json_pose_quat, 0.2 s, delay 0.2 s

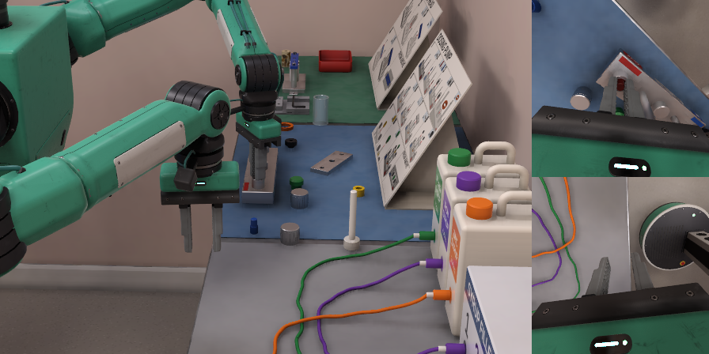R 449 -318 156, 0 1 -100, -100 -9 0, 31. L 506 166 63, -1 2 -100, -49 87 2, 11. Base. Camera 589 -1461 760, -4 92 -40, 100 4 0
{"right": {"position": [0.449, -0.318, 0.156], "rotation": [0.005, -0.738, 0.675, 0.004], "gripper": 0.031}, "left": {"position": [0.506, 0.166, 0.063], "rotation": [0.005, 0.252, -0.968, -0.009], "gripper": 0.011}, "base": [0.000, 0.000, 0.000]}

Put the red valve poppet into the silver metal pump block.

{"right": {"position": [0.448, -0.318, 0.156]}, "left": {"position": [0.506, 0.165, 0.063], "rotation": [0.005, 0.252, -0.968, -0.010], "gripper": 0.023}}
